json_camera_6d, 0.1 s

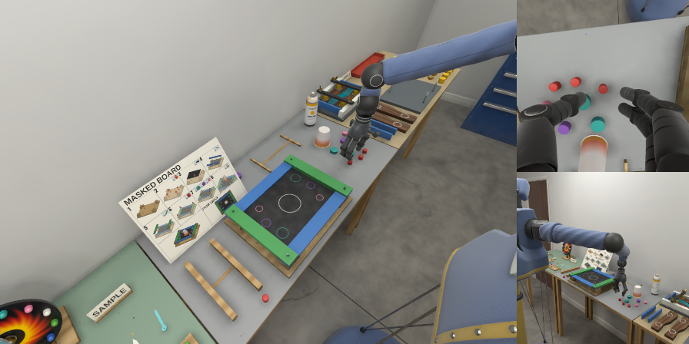R 442 -96 1138, 7 67 74, -79 49 -37, 56, tips 0 -40 176, 15 38 178, -15 39 178. Base. Camera 1773, -7 -67 -74
{"arm": {"position": [0.442, -0.096, 1.138], "rotation": [0.610, 0.556, -0.565, -0.789, 0.492, -0.367], "gripper": 0.056, "thumb": [0.000, -0.040, 0.176], "index": [0.015, 0.038, 0.178], "middle": [-0.015, 0.039, 0.178]}, "base": [0.000, 0.000, 0.000]}

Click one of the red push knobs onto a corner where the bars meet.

{"arm": {"position": [0.445, -0.095, 1.140], "rotation": [0.610, 0.558, -0.562, -0.789, 0.494, -0.366], "gripper": 0.055, "thumb": [0.000, -0.040, 0.177], "index": [0.015, 0.038, 0.178], "middle": [-0.015, 0.039, 0.178]}, "base": [0.000, 0.000, 0.000]}
